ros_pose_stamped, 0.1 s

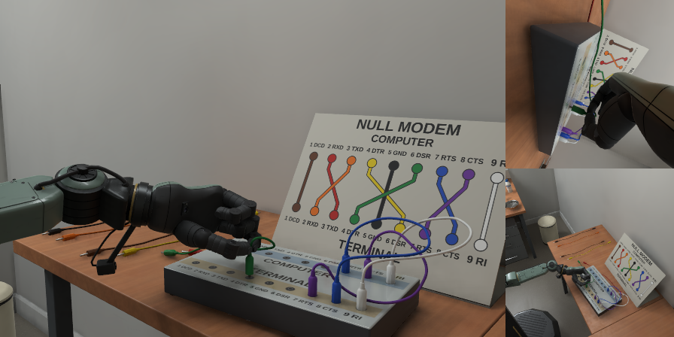R 218 -520 92, -62 -74 -28, 76 -65 3, 0, tips 23 47 129, 25 65 131, 8 52 89, -13 48 79. Base. Camera -465 -399 326, 97 -17 -17, -17 -99 0
pose: {position: {x: 0.2176, y: -0.5201, z: 0.0923}, orientation: {x: 0.729, y: 0.326, z: -0.540, w: 0.265}}
gripper: {position: 0.0000}
thumb: {thumb_x: 0.0225, thumb_y: 0.0467, thumb_z: 0.1288}
index: {index_x: 0.0251, index_y: 0.0653, index_z: 0.1312}
middle: {middle_x: 0.0078, middle_y: 0.0522, middle_z: 0.0889}
ring: {ring_x: -0.0131, ring_y: 0.0481, ring_z: 0.0793}
base: {forward: 0.0000, left: 0.0000, turn_left: 0.000}

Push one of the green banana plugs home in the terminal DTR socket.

pose: {position: {x: 0.2176, y: -0.5201, z: 0.0912}, orientation: {x: 0.729, y: 0.326, z: -0.540, w: 0.265}}
thumb: {thumb_x: 0.0225, thumb_y: 0.0507, thumb_z: 0.1288}
index: {index_x: 0.0260, index_y: 0.0602, index_z: 0.1302}
middle: {middle_x: 0.0078, middle_y: 0.0523, middle_z: 0.0892}
ring: {ring_x: -0.0131, ring_y: 0.0481, ring_z: 0.0794}
